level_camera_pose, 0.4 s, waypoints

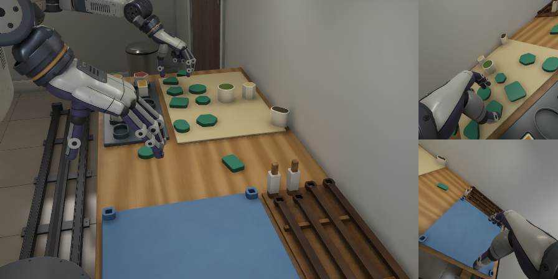R -136 309 500, 0 100 0, 98 0 21, 96, tips 15 -12 123, 21 106 124, 4 106 125, -13 107 122, -28 104 102. L -110 495 1252, 3 98 -18, -100 4 4, 68, tips 15 -5 124, 24 -88 125, 6 -88 125, -10 -40 66, -22 -40 59. Base. Camera 582, 0 51 86, 100 1 0
R466577375500600500598500521096t500500500i500500500m500500500r500500500l500500500 L472624563503598482400504504068t500500500i500500500m500500500r500500500l500500500 B500500500

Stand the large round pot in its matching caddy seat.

L513627554500600500410500544068l501500499
